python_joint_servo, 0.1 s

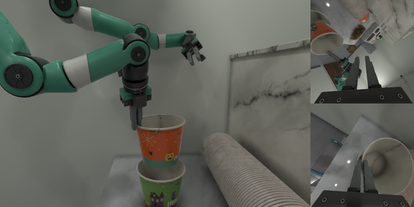R joints -22 24 88 -153 108 -98, 323 44 308, -14 41 -90, 78 60 16, 6. L joints 25 65 31 -117 109 48, 505 204 516, 11 -88 -46, 80 -20 56, 16. Torso joints 436. Base. Camera 486 -466 473, -19 97 -18, 98 19 -1
right.servo_j([-0.383, 0.422, 1.538, -2.667, 1.893, -1.708])
right.gripper.move(0.006)
left.servo_j([0.428, 1.139, 0.542, -2.042, 1.894, 0.836])
left.gripper.move(0.016)
torso.move(0.436)
base.move(0.000, 0.000, 0.000)

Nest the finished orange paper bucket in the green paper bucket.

right.servo_j([-0.380, 0.416, 1.464, -2.670, 1.829, -1.743])
right.gripper.move(0.000)
left.servo_j([0.428, 1.139, 0.543, -2.042, 1.895, 0.837])
left.gripper.move(0.056)
